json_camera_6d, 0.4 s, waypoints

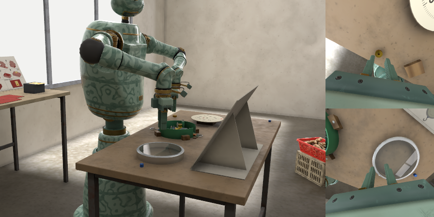R -2 69 1380, -3 98 21, 32 21 -92, 27. L 66 3 1979, -3 98 21, -9 21 -97, 29. Base. Camera 458, 2 -98 -21
{"right": {"position": [-0.002, 0.069, 1.380], "rotation": [0.946, -0.041, 0.320, 0.322, 0.209, -0.924], "gripper": 0.027}, "left": {"position": [0.066, 0.003, 1.979], "rotation": [0.995, 0.045, -0.085, -0.092, 0.208, -0.974], "gripper": 0.029}, "base": [0.000, 0.000, 0.000]}

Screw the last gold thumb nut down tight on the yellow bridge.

{"right": {"position": [-0.002, 0.070, 1.379], "rotation": [0.946, -0.041, 0.320, 0.322, 0.209, -0.924], "gripper": 0.027}, "left": {"position": [0.067, 0.015, 1.983], "rotation": [0.997, 0.041, -0.064, -0.071, 0.208, -0.975], "gripper": 0.029}, "base": [0.000, 0.000, 0.000]}
